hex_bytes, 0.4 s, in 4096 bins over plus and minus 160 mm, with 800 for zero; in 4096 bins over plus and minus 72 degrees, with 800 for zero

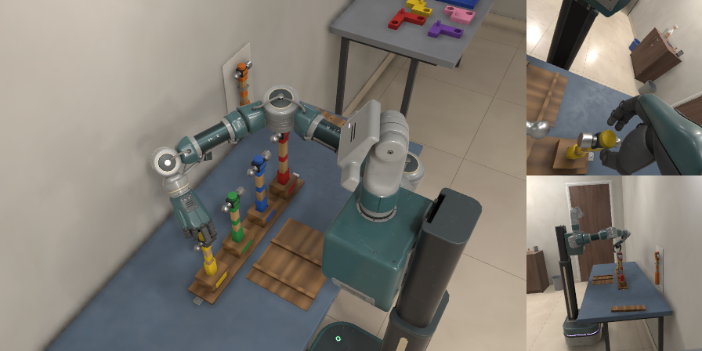R -202 1061 752, 1 100 -4, 58 -3 -82, 35, tips 15 21 124, 24 72 125, 6 72 125, -10 40 61, -21 39 56. Base. Camera 1304, -3 74 67, 100 4 0

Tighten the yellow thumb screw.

7F28058017FB832307A138008008007F380980080080080080180D8387FC808807800800800
